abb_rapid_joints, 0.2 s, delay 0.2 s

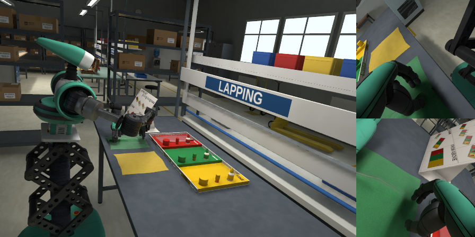R joints 75 38 -79 95 93 -57 -33, 484 -18 891, 0 0 -100, 14 99 0, 43, tips 15 18 125, 23 76 126, 7 76 126, -10 40 66, -21 39 60. L joints 45 42 -61 127 74 -70 -29, 297 1 873, -1 0 -100, 15 99 0, 28, tips 15 -25 124, 23 -68 125, 6 -69 125, -10 -40 66, -21 -39 59. Torso joints 263. Base. Camera -117 -1492 1491, 49 83 -27, 87 -48 11
T_ROB_R: MoveAbsJ [75.0,37.9,-79.0,94.6,92.6,-56.6,-32.6], vmax, fine, tool0;
T_ROB_R: g_MoveTo 43.0;
T_ROB_R: Set_thumb [14.5,17.8,124.7];
T_ROB_R: Set_index [23.5,75.7,125.6];
T_ROB_R: Set_middle [6.6,76.0,125.5];
T_ROB_R: Set_ring [-10.1,40.4,66.3];
T_ROB_R: Set_little [-21.2,39.1,59.7];
T_ROB_L: MoveAbsJ [44.9,42.4,-60.5,126.7,73.8,-70.3,-29.2], vmax, fine, tool0;
T_ROB_L: g_MoveTo 28.2;
T_ROB_L: Set_thumb [15.4,-25.2,124.5];
T_ROB_L: Set_index [23.4,-68.1,124.9];
T_ROB_L: Set_middle [6.1,-68.7,125.2];
T_ROB_L: Set_ring [-9.7,-40.4,66.0];
T_ROB_L: Set_little [-21.4,-39.3,59.4];
Set_torso [263.1];
Set_base [0.0,0.0,0.0];

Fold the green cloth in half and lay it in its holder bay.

T_ROB_R: g_MoveTo 43.1;
T_ROB_R: Set_thumb [14.7,17.7,124.7];
T_ROB_R: Set_index [23.4,75.7,125.6];
T_ROB_R: Set_middle [6.5,75.9,125.5];
T_ROB_R: Set_ring [-10.1,40.4,66.4];
T_ROB_R: Set_little [-20.6,39.1,59.2];
T_ROB_L: MoveAbsJ [44.5,42.4,-60.8,126.5,73.3,-69.8,-29.5], vmax, fine, tool0;
T_ROB_L: g_MoveTo 28.3;
T_ROB_L: Set_thumb [15.5,-25.0,124.5];
T_ROB_L: Set_index [23.4,-68.2,124.9];
T_ROB_L: Set_middle [6.1,-68.9,125.2];
T_ROB_L: Set_ring [-9.8,-40.0,65.5];
T_ROB_L: Set_little [-21.2,-39.4,59.4];
Set_base [-0.1,0.0,0.0];
